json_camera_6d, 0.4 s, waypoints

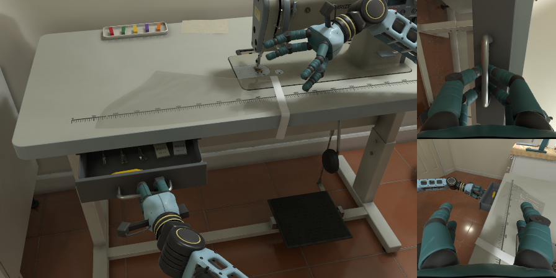R 175 -164 889, -83 55 -11, -49 -62 61, 112, tips 19 -66 131, 19 66 131, -19 66 131, -19 -66 131. L -130 111 883, -38 -38 84, -5 -90 -43, 0, tips 19 1 128, 19 -5 129, -19 -6 130, -19 4 129. Camera 680, 0 -76 -65
{"right": {"position": [0.175, -0.164, 0.889], "rotation": [-0.266, -0.560, -0.785, -0.495, -0.620, 0.609], "gripper": 0.112, "thumb": [0.019, -0.066, 0.131], "index": [0.019, 0.066, 0.131], "middle": [-0.019, 0.066, 0.131], "ring": [-0.019, -0.066, 0.131]}, "left": {"position": [-0.130, 0.111, 0.883], "rotation": [-0.923, 0.209, -0.322, -0.054, -0.901, -0.430], "gripper": 0.000, "thumb": [0.019, 0.001, 0.128], "index": [0.019, -0.005, 0.129], "middle": [-0.019, -0.006, 0.130], "ring": [-0.019, 0.004, 0.129]}}

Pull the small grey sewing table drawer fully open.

{"right": {"position": [0.175, -0.164, 0.889], "rotation": [-0.265, -0.559, -0.786, -0.494, -0.621, 0.608], "gripper": 0.112, "thumb": [0.019, -0.066, 0.131], "index": [0.019, 0.066, 0.131], "middle": [-0.019, 0.066, 0.131], "ring": [-0.019, -0.066, 0.131]}, "left": {"position": [-0.122, 0.139, 0.850], "rotation": [-0.920, 0.210, -0.331, -0.051, -0.902, -0.428], "gripper": 0.000, "thumb": [0.019, -0.019, 0.115], "index": [0.019, 0.029, 0.103], "middle": [-0.019, 0.029, 0.102], "ring": [-0.019, -0.029, 0.103]}}
